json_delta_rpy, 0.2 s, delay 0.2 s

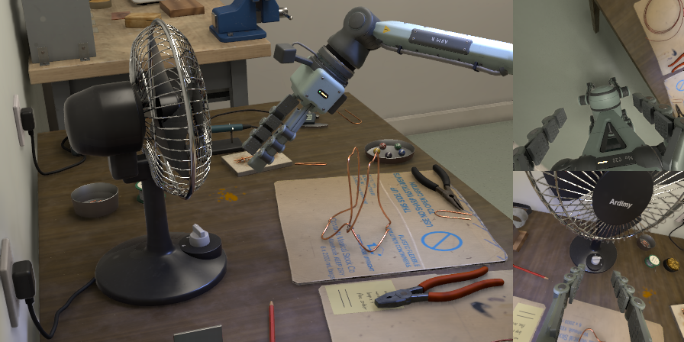R 315 -750 935, 18 -66 -73, -95 -31 4, 52. L 408 0 1100, 0 0 -100, 0 -100 0, 116. Camera 1388 -554 1382, -90 -17 -40, -16 99 -5

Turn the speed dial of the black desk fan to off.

{"right": {"position": {"x": 2.0, "y": -2.4, "z": -3.3}, "rotation": {"roll": -0.3, "pitch": -0.5, "yaw": -0.6}}}
